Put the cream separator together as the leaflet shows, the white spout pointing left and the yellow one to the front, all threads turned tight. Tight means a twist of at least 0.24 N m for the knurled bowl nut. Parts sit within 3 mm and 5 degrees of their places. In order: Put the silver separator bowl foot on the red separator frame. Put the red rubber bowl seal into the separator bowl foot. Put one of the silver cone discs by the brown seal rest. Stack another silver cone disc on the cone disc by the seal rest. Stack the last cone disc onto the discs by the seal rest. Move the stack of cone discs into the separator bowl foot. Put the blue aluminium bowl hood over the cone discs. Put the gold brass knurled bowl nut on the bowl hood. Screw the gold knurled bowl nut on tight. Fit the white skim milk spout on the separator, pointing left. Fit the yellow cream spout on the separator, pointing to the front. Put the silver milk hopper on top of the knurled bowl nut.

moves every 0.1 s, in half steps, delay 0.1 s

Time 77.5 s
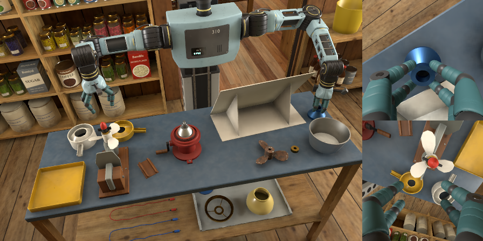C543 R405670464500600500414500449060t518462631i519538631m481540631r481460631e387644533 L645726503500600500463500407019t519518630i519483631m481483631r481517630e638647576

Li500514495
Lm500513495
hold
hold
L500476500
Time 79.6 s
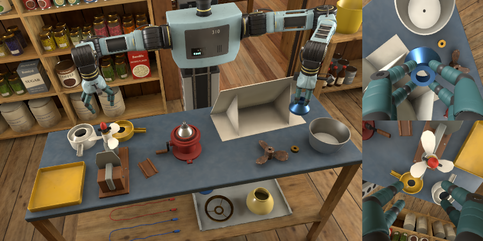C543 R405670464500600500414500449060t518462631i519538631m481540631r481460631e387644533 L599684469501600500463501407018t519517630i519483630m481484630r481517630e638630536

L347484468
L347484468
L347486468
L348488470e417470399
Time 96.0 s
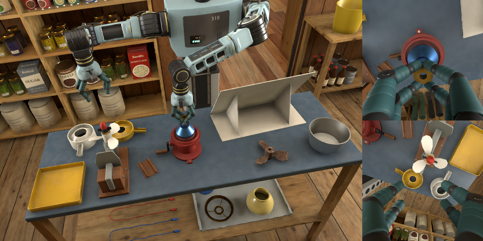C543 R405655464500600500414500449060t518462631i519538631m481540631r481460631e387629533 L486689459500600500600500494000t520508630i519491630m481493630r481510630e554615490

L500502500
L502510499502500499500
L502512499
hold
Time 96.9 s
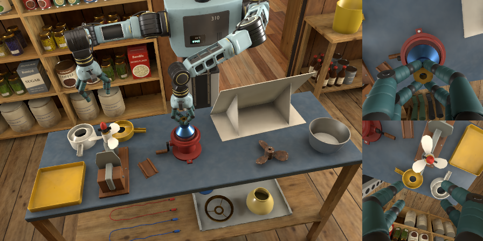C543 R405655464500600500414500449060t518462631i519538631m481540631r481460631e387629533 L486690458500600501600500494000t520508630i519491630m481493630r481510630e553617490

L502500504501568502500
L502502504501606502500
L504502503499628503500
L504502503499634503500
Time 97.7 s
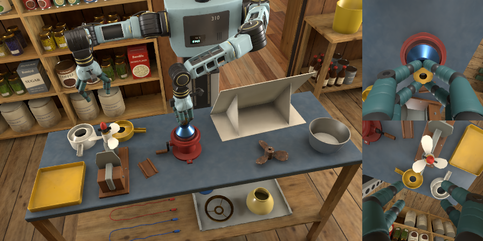C543 R405655464500600500414500449060t518462631i519538631m481540631r481460631e387629533 L486692459500600501530501405000t520508630i519491630m481493630r481510630e554620490

L501498502499636503500
L501500502499638503500
L501500502499638503500
L501502502499638503500
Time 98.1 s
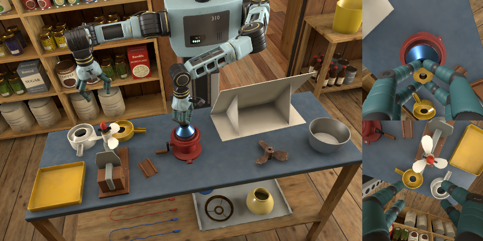C543 R405655464500600500414500449060t518462631i519538631m481540631r481460631e387629533 L486692459500600501443501418000t520507630i519491630m481493630r481510630e555623489

L501502502499636503500
L501502502499636503500
L499502503499636503500
L499502503501636502500
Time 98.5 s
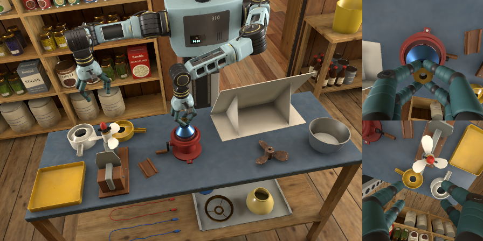C543 R405655464500600500414500449060t518462631i519538631m481540631r481460631e387629533 L486692459500600501403500474000t520507630i519491630m481493630r481510630e555624489

L499502503501636502500
L499502503499636503500
L499500503499638503500
L499500503499638503500
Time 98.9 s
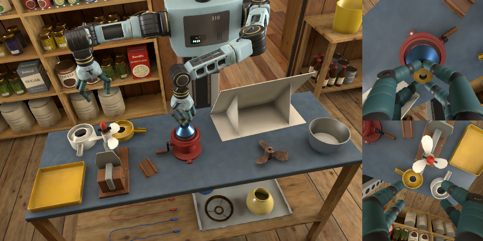C543 R405655464500600500414500449060t518462631i519538631m481540631r481460631e387629533 L486692459500600501420499560000t520507630i519491630m481493630r481510630e555625489

L499502503501638502500
L499502503501636502500
L499500503501636502500
L500500504499636503500
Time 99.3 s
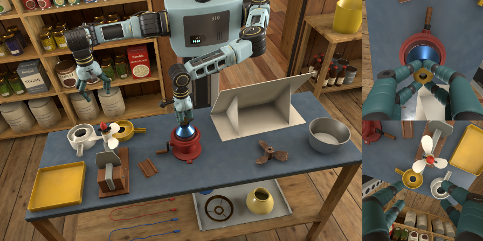C543 R405655464500600500414500449060t518462631i519538631m481540631r481460631e387629533 L486692458501600501488499599000t520507630i519491630m481493630r481510630e555626489

L500502504500636504500
L500502504501636502500
L500502504501638502500
L499500503501614502500
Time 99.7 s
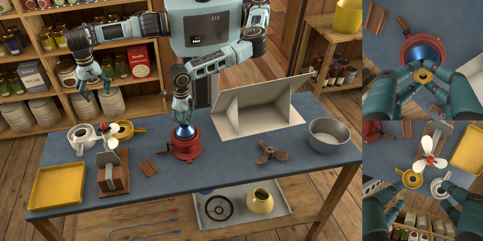C543 R405655464500600500414500449060t518462631i519538631m481540631r481460631e387629533 L486692459500600501555499583000t520508630i519491630m481493630r481510630e556626489

L501500502501570502500
hold
L502500504
hold
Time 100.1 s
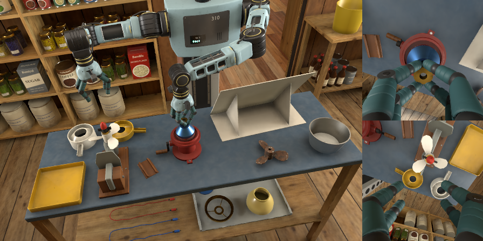C543 R405655464500600500414500449060t518462631i519538631m481540631r481460631e387629533 L486692458500600501584499555000t520508630i519491630m481493630r481510630e555627489

hold
Lm500516492r500483492
Lt499495497i500511494m500510495r500489495
Lt499505500i500498499m500497499r500501499
L502500504500498500500t499511501i500490501m500488501r500509501
L502500504500496500500t499512501i500488501m500486501r500510501
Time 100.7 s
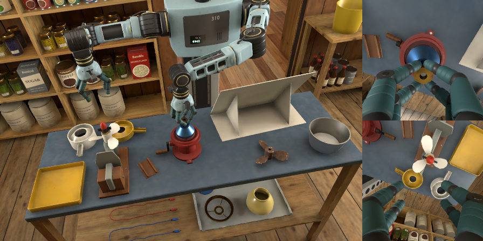C543 R405655464500600500414500449060t518462631i519538631m481540631r481460631e387629533 L486692458500600501584499555004t520510630i519490630m481492630r481511630e556627489

L503498505500486500500t499511501i500488501m500486501r500511501
L503498505500446500500t499505501i500494501m500492501r500506501
L502496504499400498500t499501500i500498500m500498500r500502500
L504498503499368498500t500499500i500501500m500501500r500499500
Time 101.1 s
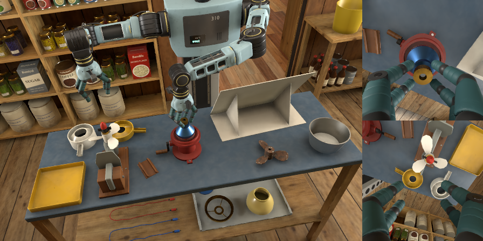C543 R405655464500600500414500449060t518462631i519538631m481540631r481460631e387629533 L486692459500600502566499575027t519522631i519479631m481478631r481521631e556627489

L504498503499354498500m500502500
L504500503499350498500t500499500
L502498504499350498500
L501498502499350498500
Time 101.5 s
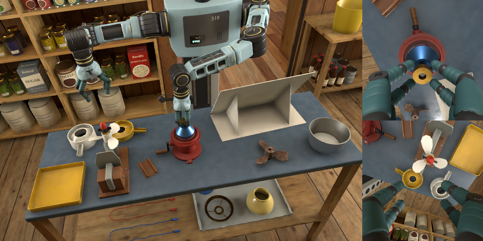C543 R405655464500600500414500449060t518462631i519538631m481540631r481460631e387629533 L486692459500600501496499600025t519521631i519479631m481480631r481520631e556626489

L502498504499350498500
L502500504499350498500
L502500504499350498500
L502498504499350498500
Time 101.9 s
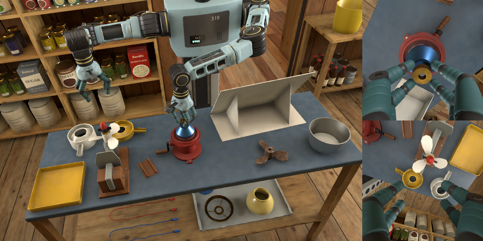C543 R405655464500600500414500449060t518462631i519538631m481540631r481460631e387629533 L486692459500600501414500551025t518520631i519480631m481480631r481520631e556625489

L502498504499350498500
L502498504499350498500
L503498501499350498500
L503498501499350498500
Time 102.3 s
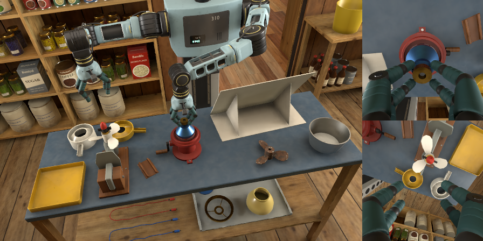C543 R405655464500600500414500449060t518462631i519538631m481540631r481460631e387629533 L486692459500600501406501466025t518520631i519480631m481480631r481520631e555624489

L502498504500350500500
L502500504500350500500
L502500504501350497500
L504498503501350497500
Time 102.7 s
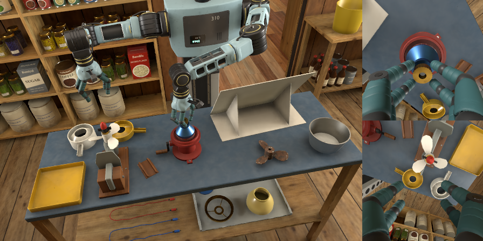C543 R405655464500600500414500449060t518462631i519538631m481540631r481460631e387629533 L486692459500600501457501410025t518520631i519480631m481480631r481520631e556624489

L502498504501350497500
L501498502499350498500e490486503
L501498502499350498500
L502498504501348497500
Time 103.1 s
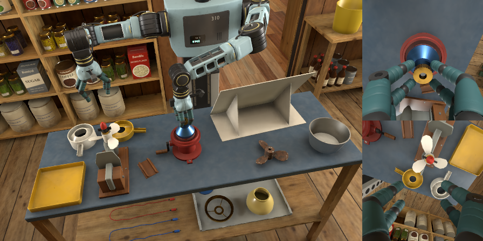C543 R405655464500600500414500449060t518462631i519538631m481540631r481460631e387629533 L486692459500600501543501410025t518520631i519480631m481480631r481520631e555622489

L502498504502348499500
L502500504500350500500
L504500503499358498500
L504498503499400498500
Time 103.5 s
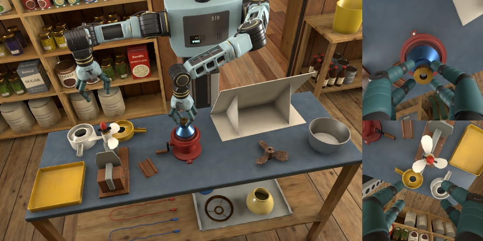C543 R405655464500600500414500449060t518462631i519538631m481540631r481460631e387629533 L486692459500600501599500486025t518520631i519480631m481480631r481520631e554619490

L502498504500446500500
hold
hold
L503498501500500500500
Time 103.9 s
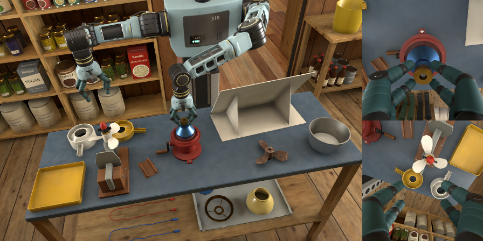C543 R405655464500600500414500449060t518462631i519538631m481540631r481460631e387629533 L486692459500600501599500510025t518520631i519480631m481480631r481520631e554619490

hold
hold
hold
Lt500495500i500505500m500505500r500495500
L503498505
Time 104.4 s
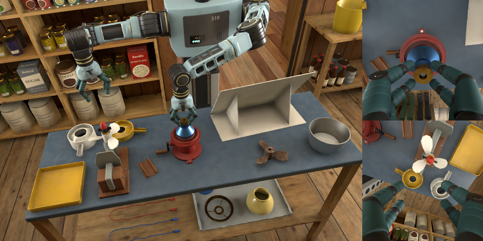C543 R405655464500600500414500449060t518462631i519538631m481540631r481460631e387629533 L486692459500600501599500510024t518520631i519480631m481480631r481520631e554619490

Lt500495500i500505500r500495500
L504498503500502500500t500495500i500505500m500505500r500495500
Lt500495500i500505500m500505500r500495500
L501498502500510500500t500495500i500505500m500505500r500495500
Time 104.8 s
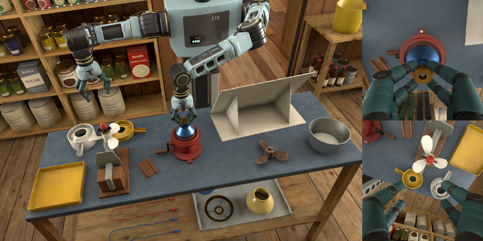C543 R405655464500600500414500449060t518462631i519538631m481540631r481460631e387629533 L486692459500600501600500509011t518513631i519486631m481486631r481514631e554619490

L502498504500548500500t500495500i500505500m500505500r500495500
L502498504501590502500t500494500i500500499m500506500r500500499
L502500504499622503500t500494499r500500499
L502500504499636503500t500493499i500500499m500507499
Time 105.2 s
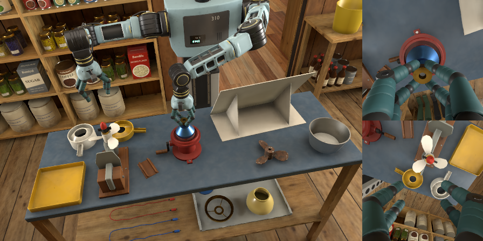C543 R405655464500600500414500449060t518462631i519538631m481540631r481460631e387629533 L486692459500600502595501468007t519510632i519487631m481489632r481513631e554620490

L502500504499640503500t500497498i500503499m500504498r500497499
L502500504501640502500t499493497i500509497m500509496r500491497
L502500504501640502500t499490495i500515494m500515493r500485494
L502500504499640503500t499488494i500518492m500518491r500483492
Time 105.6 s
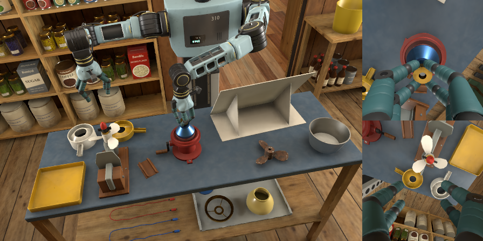C543 R405655464500600500414500449060t518462631i519538631m481540631r481460631e387629533 L486692459500600502550502413005t520509631i519488631m481490632r481512631e555621489

L502498504499640503500r500484493
L502498504499640503500
L502498504499640503500
L502498504499640503500
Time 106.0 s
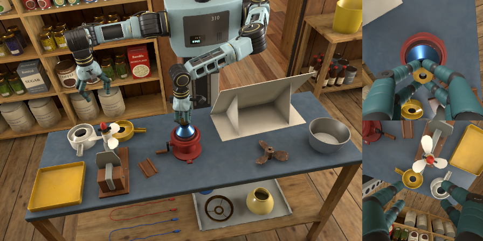C543 R405655464500600500414500449060t518462631i519538631m481540631r481460631e387629533 L486692459500600502470502405001t520506630i519489630m481493631r481509630e555623489

L503498501499640503500
L503498501499640503500
L501498502499640503500
L501498502499640503500
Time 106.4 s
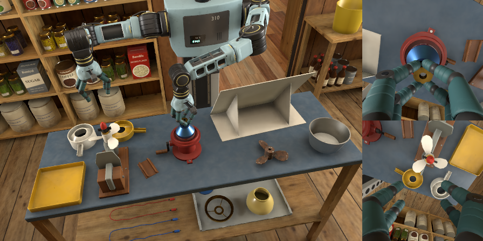C543 R405655464500600500414500449060t518462631i519538631m481540631r481460631e387629533 L486692459500600502406501467001t521506630i519489630m481493631r481509630e555624489

L501498502499640503500
L501498502499640503500
L501498502501640502500
L501498502501642502500
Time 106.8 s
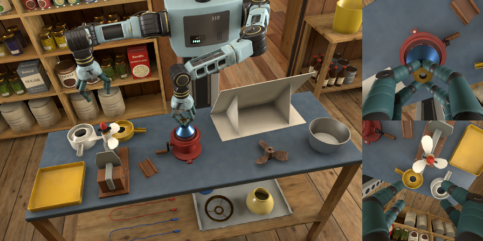C543 R405655464500600500414500449060t518462631i519538631m481540631r481460631e387629533 L486692459500600501407500538001t521506630i519489630m481493631r481509630e556625489

L499498503502642504500
L500498504502640504500
L500498504502640504500
L500498504499640503500
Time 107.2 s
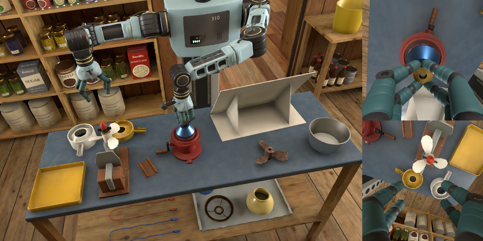C543 R405655464500600500414500449060t518462631i519538631m481540631r481460631e387629533 L486692459500600501475499597001t521506630i519489630m481493630r481509630e556626489

L500498504499640503500
L500498504499640503500
L500498504501640502500
L501498506501634502500
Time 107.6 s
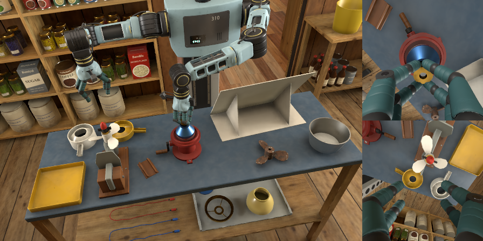C543 R405655464500600500414500449060t518462631i519538631m481540631r481460631e387629533 L486692458500600501545499589001t521506630i519489630m481493630r481509630e556627489

L501498506500596500500
hold
hold
hold
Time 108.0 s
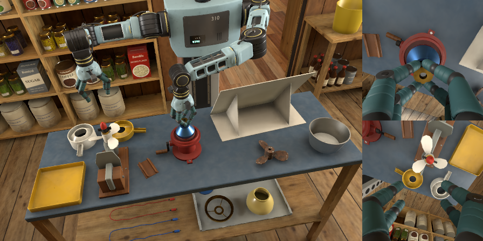C543 R405655464500600500414500449060t518462631i519538631m481540631r481460631e387629533 L486692458500600501584499555001t521506630i519489630m481493630r481509630e556627489

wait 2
Lt499493497i500513494m500512494r500489495
Lt499501499i500504498m500502498r500498498
Lt499510501i500494500m500491500r500508501
L503498505500498500500t498513501i500491501m500487501r500511501
L501496506500494500500t498514501i500490501m500486501r500512501
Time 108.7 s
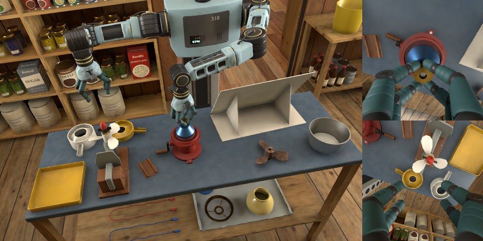C543 R405655464500600500414500449060t518462631i519538631m481540631r481460631e387629533 L486692458500600501584499554008t520511630i519487630m481490630r481512630e556627489

L501496506500484500500m500488501r500509501
L502496504500444500500t499503500i500497500m500496500r500503500
L504498503502400499500t500499500
L504498503502368499500i500501500m500502500r500499500
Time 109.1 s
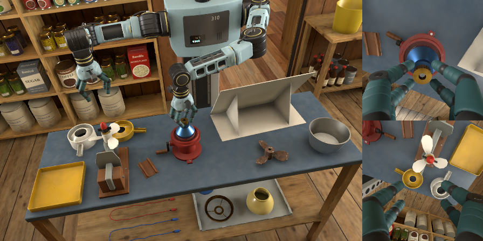C543 R405655464500600500414500449060t518462631i519538631m481540631r481460631e387629533 L486692459500600501577499563027t519522631i519479631m481478631r481521631e556627489

L502498504499356498500
L502498504499352498500
L502500504499350498500m500501500
L502500504499350498500
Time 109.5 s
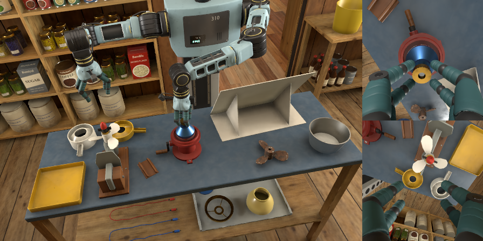C543 R405655464500600500414500449060t518462631i519538631m481540631r481460631e387629533 L486692459500600502497498600024t519520631i519480631m481479631r481520631e556626489

L503500501499350498500
L501498502499350498500
L502498504499350498500
L502498504499350498500
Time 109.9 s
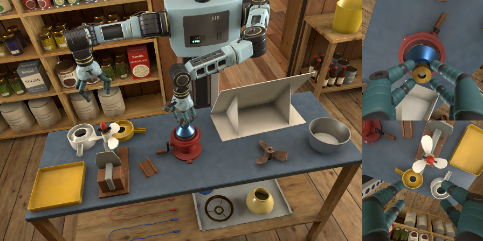C543 R405655464500600500414500449060t518462631i519538631m481540631r481460631e387629533 L486692459500600501428499569024t519520631i519480631m481480631r481520631e556626489

L502498504501350497500
L504498503501350497500
L504498503499350498500
L504498503499350498500e496486502
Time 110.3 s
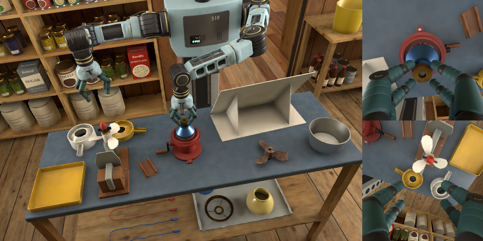C543 R405655464500600500414500449060t518462631i519538631m481540631r481460631e387629533 L486692459500600502401500488024t519520631i519480631m481480631r481520631e556625489

L502500504499350498500
L502500504499350498500
L502498504501350497500
L501498502501350497500
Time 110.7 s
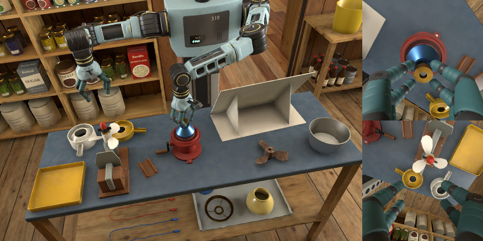C543 R405655464500600500414500449060t518462631i519538631m481540631r481460631e387629533 L486692459500600501447501415024t519520631i519480631m481480631r481520631e556623489

L501498502501350497500
L502498504499350498500
L502498504499350498500
L504498503499350498500
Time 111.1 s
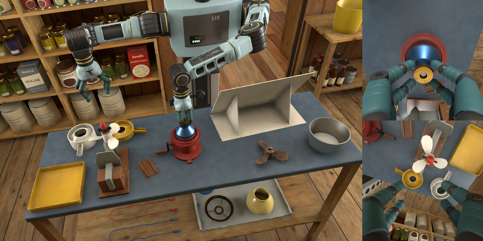C543 R405655464500600500414500449060t518462631i519538631m481540631r481460631e387629533 L486692459500600502532501405024t519520631i519480631m481480631r481520631e555622489

L502498504500350500500
L502500504499350498500
L502500504501358497500
L501498502502400499500
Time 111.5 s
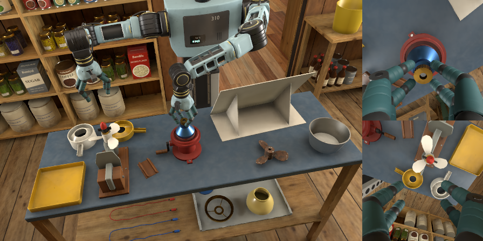C543 R405655464500600500414500449060t518462631i519538631m481540631r481460631e387629533 L486692459500600501597500475024t519520631i519480631m481480631r481520631e554619490

L503498501500446500500
hold
hold
hold
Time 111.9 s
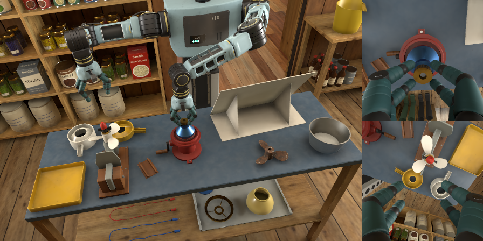C543 R405655464500600500414500449060t518462631i519538631m481540631r481460631e387629533 L486692459500600501600500509024t519520631i519480631m481480631r481520631e554619490

hold
Lt500495500i500506500m500506500r500495500
L501500502
L501500502500502500500t500495500r500495500
Lt500495500i500506500m500506500r500495500
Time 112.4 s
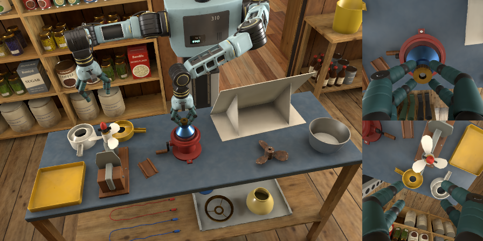C543 R405655464500600500414500449060t518462631i519538631m481540631r481460631e387629533 L486692459500600501600500509016t519516631i519484631m481484631r481517631e554619490

L502500504500502500500t500495500i500506500m500506500r500495500
L502500504500510500500t500495500r500495500
L502500504501548502500t500499500i500501500m500502500r500499500
L504500503499592503500t500496498i500507497m500507497r500493497
